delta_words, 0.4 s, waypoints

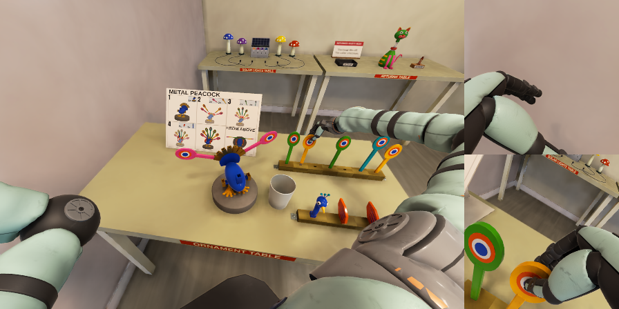R 332 464 596, -34 94 5, 15 1 99, 2, tips 13 31 104, 18 46 105, 4 45 105. L -592 84 71, -69 20 69, 67 -17 72, 81, tips 13 10 103, 18 -89 104, 3 -89 105. Base. Head -28 43. Camera 655, 0 68 73, 100 0 0

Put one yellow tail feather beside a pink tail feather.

R left 37 up 45 near 27 ccw 2 tipright 4 close 2t501512495i500492497m500495498 L right 0 tipaway 0 B500500500
